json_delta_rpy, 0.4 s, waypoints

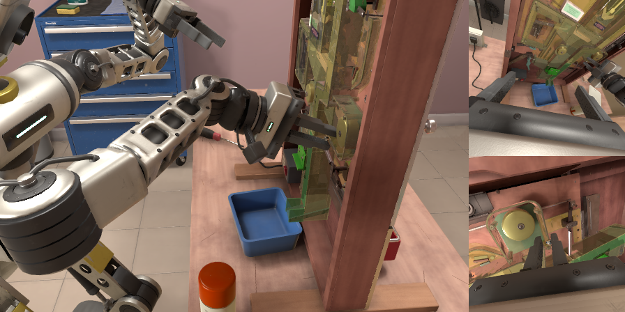R 597 106 321, 87 32 -37, -35 -12 -93, 16. L 335 322 392, 86 -10 -50, 5 -96 28, 110. Camera 596 -469 660, -22 80 -56, 97 26 0

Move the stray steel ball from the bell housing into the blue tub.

{"right": {"position": {"x": -3.9, "y": -1.7, "z": -0.2}, "rotation": {"roll": 0.0, "pitch": 0.2, "yaw": 0.0}}, "left": {"position": {"x": 0.1, "y": 0.0, "z": -0.1}}}
